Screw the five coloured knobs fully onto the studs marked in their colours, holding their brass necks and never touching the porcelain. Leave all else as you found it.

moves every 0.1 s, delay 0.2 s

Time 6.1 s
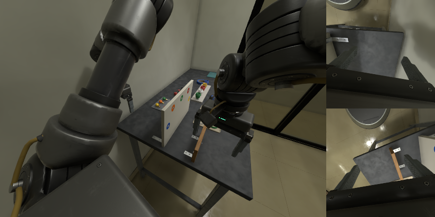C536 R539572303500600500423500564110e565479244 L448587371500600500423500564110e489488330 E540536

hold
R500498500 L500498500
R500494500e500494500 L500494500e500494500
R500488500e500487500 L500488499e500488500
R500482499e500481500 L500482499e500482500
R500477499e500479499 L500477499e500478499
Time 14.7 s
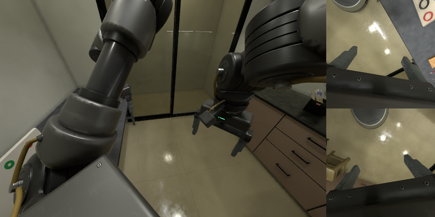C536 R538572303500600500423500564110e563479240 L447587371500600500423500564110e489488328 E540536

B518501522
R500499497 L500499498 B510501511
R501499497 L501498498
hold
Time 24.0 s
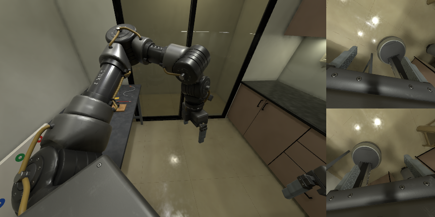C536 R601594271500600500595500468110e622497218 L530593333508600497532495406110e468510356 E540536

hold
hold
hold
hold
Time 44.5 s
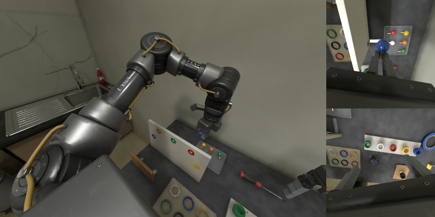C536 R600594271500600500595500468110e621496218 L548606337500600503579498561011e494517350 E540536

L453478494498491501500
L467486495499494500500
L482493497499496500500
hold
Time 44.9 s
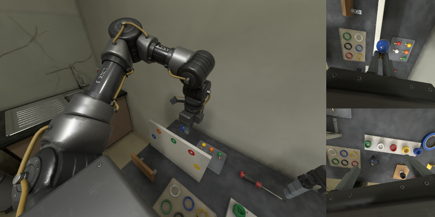C536 R601594271500600500595500468110e622497218 L527595335500600501570499572011e473508354 E540536

hold
hold
hold
B496500497
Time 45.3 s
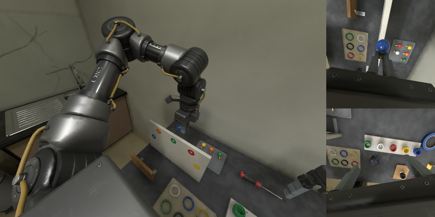C536 R600594271500600500595500468110e621496218 L524594335500600500568500573011e467507354 E540536

B483500490
B470500482
B464501478
L497496493 B470501480
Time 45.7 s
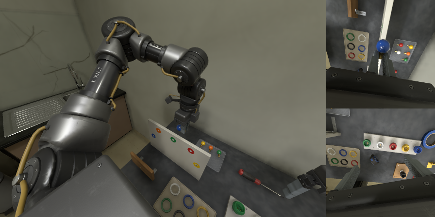C537 R600594270499600499595500468110e621496218 L524595334500600499568501573011e467507353 E540536

B483500490
hold
hold
hold
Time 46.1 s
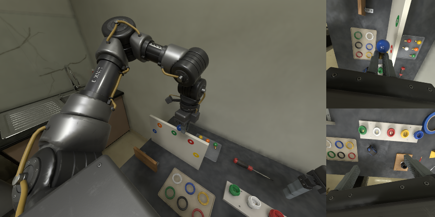C536 R601593272500600501595500468110e623497221 L525593336501600501568499573011e469508357 E540536

hold
hold
hold
L500500501
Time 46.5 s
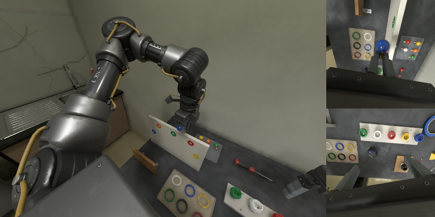C537 R600594271499600499595500468110e621496217 L524595335500600500568501573011e467507353 E540536

hold
hold
hold
hold
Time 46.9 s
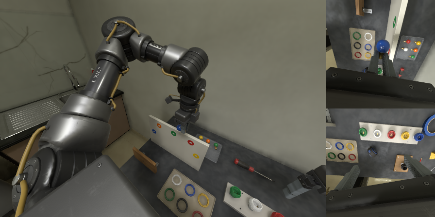C536 R600594271500600500595500468110e621496217 L524594335500600500568500573011e467507353 E540536

hold
hold
hold
hold
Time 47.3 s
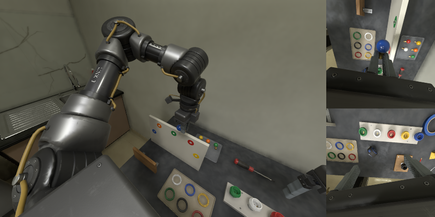C536 R601594271500600500595500468110e621497218 L524594335500600500568500573011e468507355 E540536

hold
hold
L488502499491494500500
L475506499480488501500
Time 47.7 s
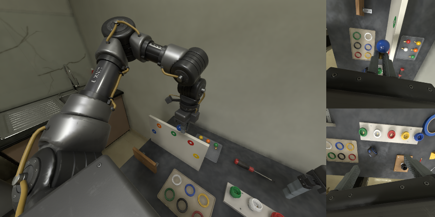C536 R600594271500600500595500468110e621496218 L524594335500600500568500573011e468507354 E540536

L463509500470483501500
L457510501466481501500
L455510502463479501500
L458509503463478501500
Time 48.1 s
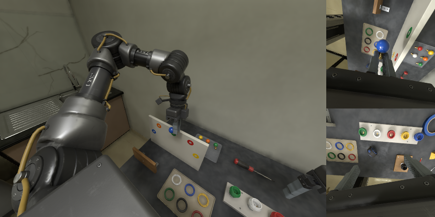C536 R600594271500600500595500468110e621496218 L513597335501595470554524581011e453516360 E540536

L460509506464477501500
L462511511465477501500
L462514517465476501500e456537491
L463516523466475500500e464532489
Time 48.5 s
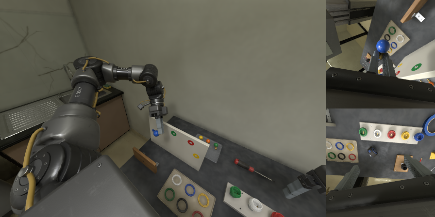C536 R600594271500600500595500468110e621496218 L496601337517568429528566570011e427536363 E540536

L465519531467473499500
L468522538469472499500
L471526544472472499500
L473529549476472500500
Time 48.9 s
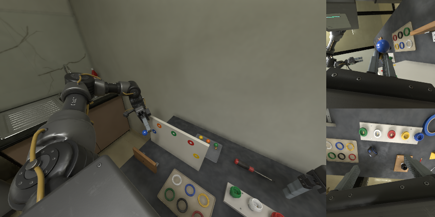C536 R601594271500600500595500468110e621496218 L481608348547529417509592537011e411550359 E540536

L477532552480473500500
L484531550484475500500
L503521532490483500500e518534504
L520509511
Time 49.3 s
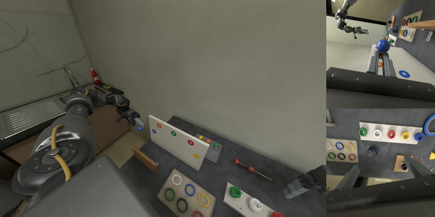C536 R601594271500600500595500468110e621496218 L470620368577504436501600507011e408565357 E540536

L521501499499499500500
L510499498
hold
L500500500500500500500
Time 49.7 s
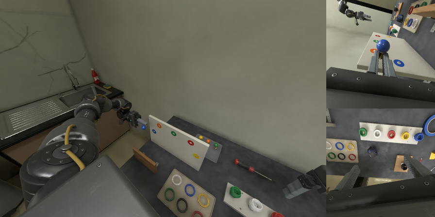C536 R600594271500600500595500468110e621496218 L474624374583500444500600500011e414575358 E540536

hold
hold
L503505498
L505511496
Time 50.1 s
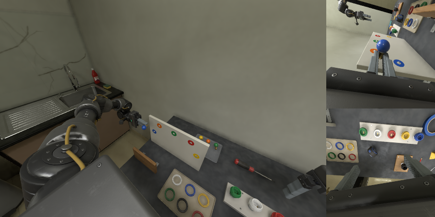C536 R601594271500600500595500468110e622496218 L475624374583500444500600500011e415575358 E540536

L507517496
L508520496
L509522496500499501500
L510521496
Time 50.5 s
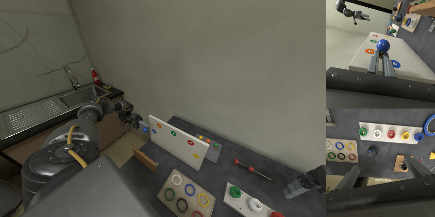C536 R601594271500600500595500468110e621497218 L477629373583500444500600500011e417578359 E540536

L510521496
L510520498
L508514502
L507506505
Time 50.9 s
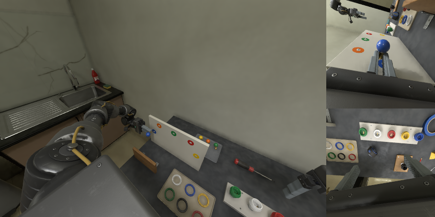C536 R600594271500600500595500468110e621496218 L481638371583501445499600500011e422585359 E540536

L504501504
hold
L500500500
hold
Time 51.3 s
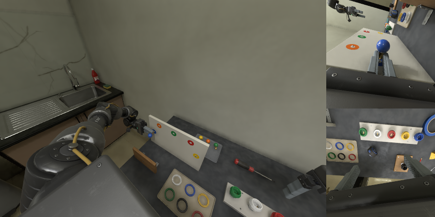C536 R600594271500600500595500468110e621496218 L483641372583501445499600500011e426587359 E540536

hold
L501500501
L501500502
L502499502
L501499502
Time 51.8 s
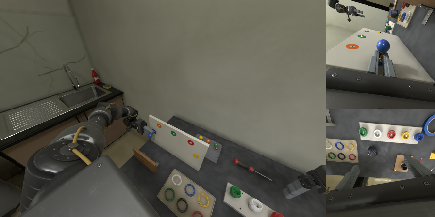C536 R600594271500600500595500468110e621496218 L483641373583501445499600500011e426588359 E540536

L501500502500500501500
L502500502501500502500
L502500502503500504500
L502500502505499507500
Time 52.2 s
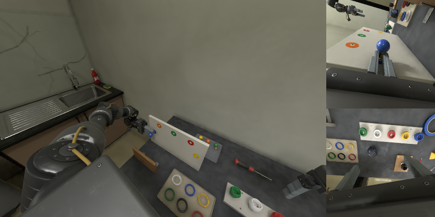C536 R600594271500600500595500468110e621496218 L484641374583502445498600500011e427588360 E540536

L502501502507499510500
L502501502509500513500e485496496
L502501502509500513500
L502501501509500512500
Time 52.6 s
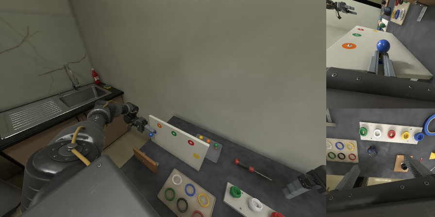C536 R601594271500600500595500468110e622497218 L484641374582516446487599509011e426585360 E540536

L501501501509500512500e472506486
L501501502510499513500
L501500502509499512500e476493490
hold
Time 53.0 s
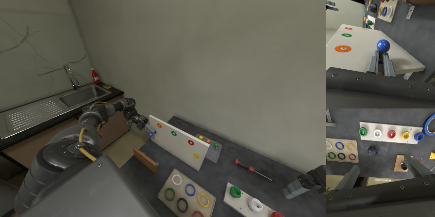C536 R601594271500600500595500468110e622497218 L484641374577538449469593522011e416587356 E540536

hold
hold
hold
L501500501501499500500
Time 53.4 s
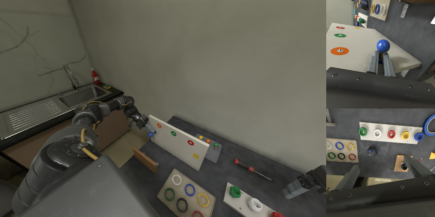C536 R601594271500600500595500468110e621497218 L484641374574547451462588527011e410585353 E540536

L499500499
Le493496498
L499500498
hold
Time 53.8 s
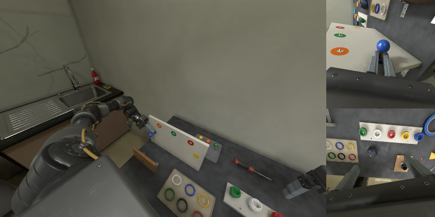C536 R600594271500600500595500468110e621497218 L484641374574547452462588528011e409585353 E540536

hold
L500500500
L501500501
hold
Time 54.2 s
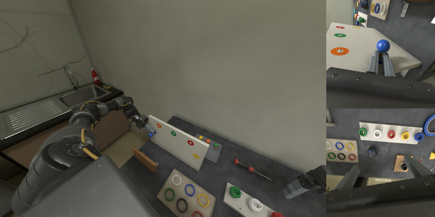C536 R600594271500600500595500468110e621497218 L484641373574547452462588528011e408584352 E540536

L501500501500500500521
hold
hold
hold
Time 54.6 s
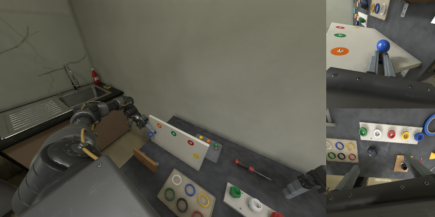C536 R601594271500600500595500468110e621497218 L484641374574547452462588528011e409584353 E540536

hold
hold
L501498501
L496496503e498492502
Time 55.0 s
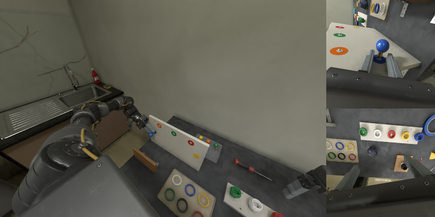C536 R601594271500600500595500468110e621497218 L484642374574547452462588528031e409584353 E540536

L490493505e495486502
L483490505504502498500e490481500
L480490502510505496532e485482498
L481492494520510493500e475482490
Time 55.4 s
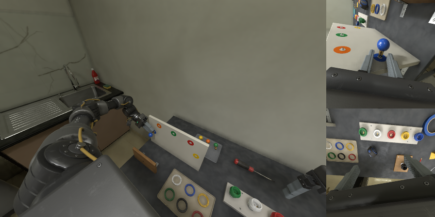C536 R600594271500600500595500468110e621497218 L481640375574547452462588528032e408581353 E540536

L484495486528515490500e469480485
L488497483532518489500
L492497486533518488500
L497498491533518488500
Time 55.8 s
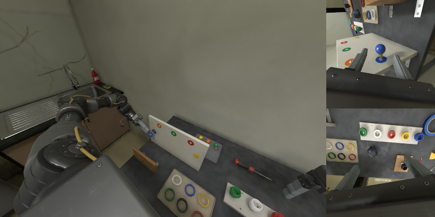C536 R601594271500600500595500468110e621496218 L474637372572554456479578560064e399573350 E540536

L500499494534518488500
L502499496534518488500
L503499497533518488500
L506500498533518488500
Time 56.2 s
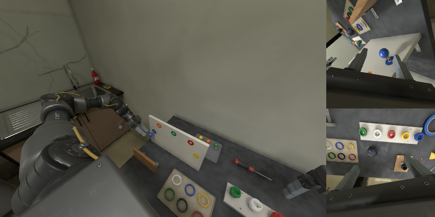C536 R600594271500600500595500468110e621497218 L473636368571561465510541591064e390566344 E540536

L508502499532517489500
L509504500525513492500
L509505501516508495500
L506503501507504497500
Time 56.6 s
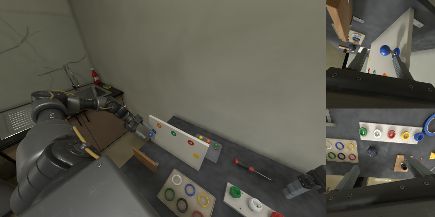C536 R601594271500600500595500468110e621497218 L476637368574563475537494593064e386561341 E540536

hold
L500500500
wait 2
L499506501
L498512503
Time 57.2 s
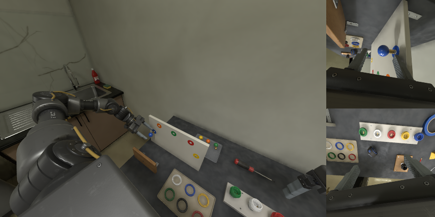C536 R600594271500600500595500468110e621497218 L478638368575562477541484590064e387562341 E540536

L499513502
L501509500500499500500
L503507498
L504505496
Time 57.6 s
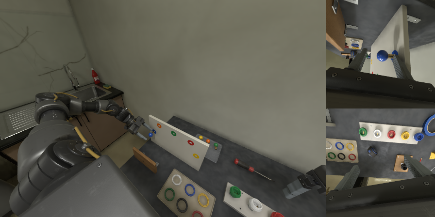C536 R600594271500600500595500468110e621496218 L477641369575562477541484590064e387564342 E540536

L505499495
L507496494
L507496494
hold
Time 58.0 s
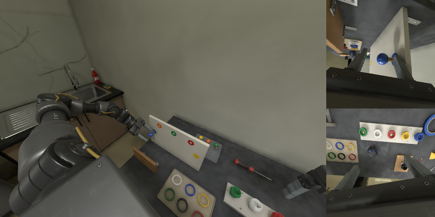C536 R601594271500600500595500468110e622497218 L478643368575562479540483590064e388565342 E540536

hold
hold
hold
hold
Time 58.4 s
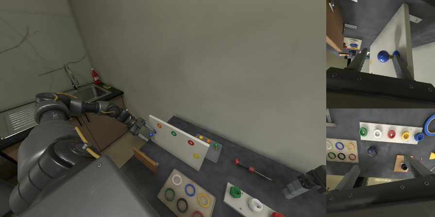C536 R601594271500600500595500468110e621497218 L479642368575563479539483590064e387564342 E540536

L506497495
L508494493
L506492495
L500494499
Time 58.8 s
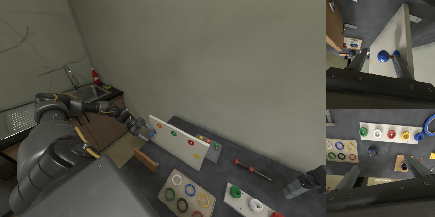C536 R601594271500600500595500468110e622497218 L479641367575563479539483591064e388564342 E540536

L494503504
L490512507
L495514503
L502509499
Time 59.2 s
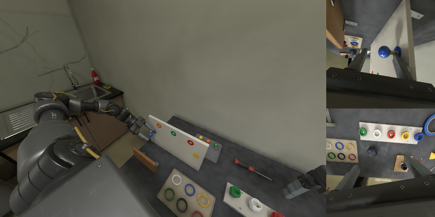C536 R600594271500600500595500468110e621497218 L479640368575563478540483590064e387563342 E540536

L506500496
L508496493
L511492491
L510490491
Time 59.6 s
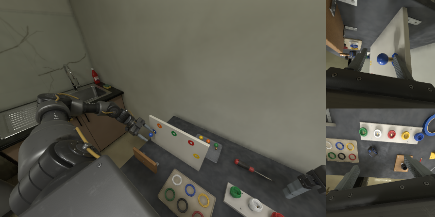C536 R601594271500600500595500468110e622497218 L479643368575562479540483590064e388565342 E540536

L506491494
L499495499
L493504504
L490512507
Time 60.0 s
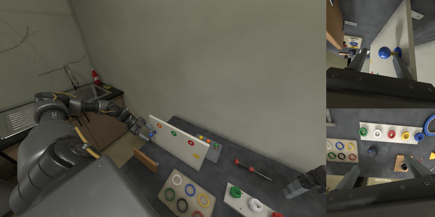C536 R601594271500600500595500468110e621497218 L481639366575562479539483590064e387563342 E540536

L494514503
L502509499
L507501496
L509495493
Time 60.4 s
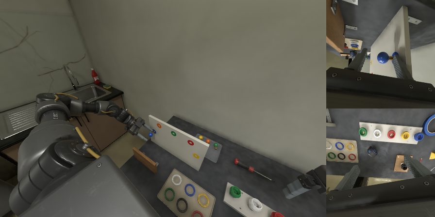C536 R601594271500600500595500468110e621497218 L478643368575562478540484590064e388565342 E540536

L511492492
L511491492
L506492495
L501494499
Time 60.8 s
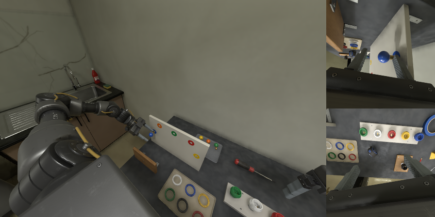C536 R601594271500600500595500468110e622497218 L480641367575563479539483591064e388564342 E540536

L494503504
L490511507
L495513503
L502509499
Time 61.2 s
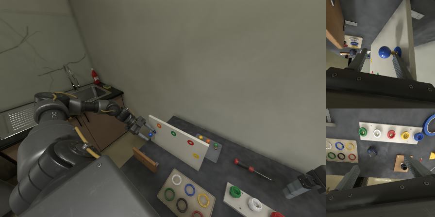C536 R600594271500600500595500468110e621497218 L479640367575563478540484590064e387563342 E540536

L506501495
L508497493
L510493492
L510491491
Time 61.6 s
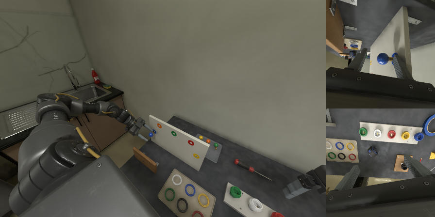C536 R601594271500600500595500468110e622497218 L479643368575562479540483590064e388565342 E540536

L506492494
L500494498
L494503503
L491511507
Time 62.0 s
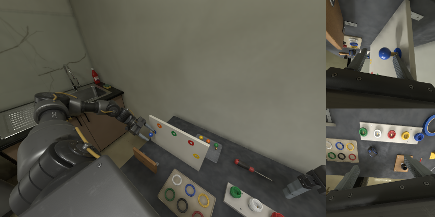C536 R601594271500600500595500468110e622497218 L480640366575563479539483590064e387563342 E540536

L495514504
L501509499
L506501495
L508496493
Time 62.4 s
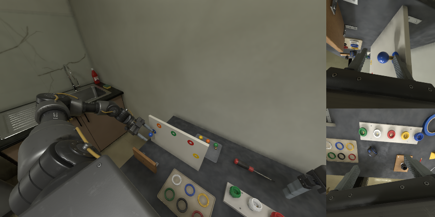C536 R601594271500600500595500468110e621496218 L478643368575562478540484590064e388565342 E540536

L510492491
L510491491
L506492494
L500495498
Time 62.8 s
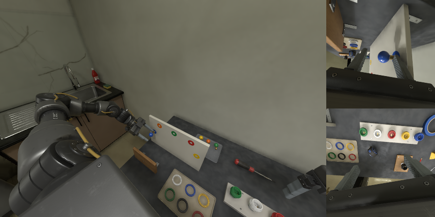C536 R601594271500600500595500468110e622496218 L480641367575562479539483591064e388564341 E540536

L494503503
L491511507
L495513504
L501509499
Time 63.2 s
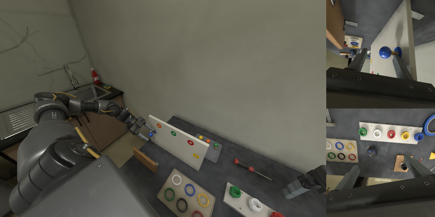C536 R600594271500600500595500468110e621497218 L479640367575563478540483590064e387563342 E540536

L506501495
L508497493
L510493491
L510491491
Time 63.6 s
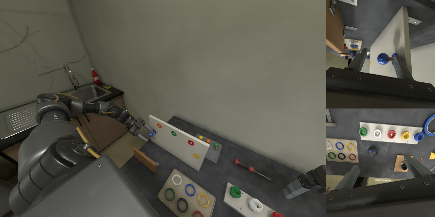C536 R601594271500600500595500468110e622497218 L479643368575562479540483590064e388565342 E540536

L506491494
L501494498
L494503503
L490512507
